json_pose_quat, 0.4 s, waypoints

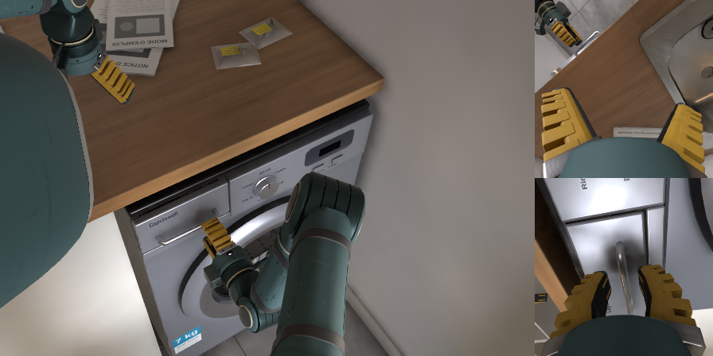R 549 53 38, 71 70 0, 0 0 -100, 36. L 565 246 370, 0 0 -100, 0 100 0, 87. Camera -20 -165 995, 61 11 -79, 22 -97 3
{"right": {"position": [0.549, 0.053, 0.038], "rotation": [0.652, -0.653, 0.271, -0.274], "gripper": 0.036}, "left": {"position": [0.565, 0.246, 0.370], "rotation": [0.000, 0.000, -1.000, 0.000], "gripper": 0.087}}

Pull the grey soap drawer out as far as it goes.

{"right": {"position": [0.545, 0.094, 0.038], "rotation": [0.653, -0.653, 0.270, -0.273], "gripper": 0.034}}
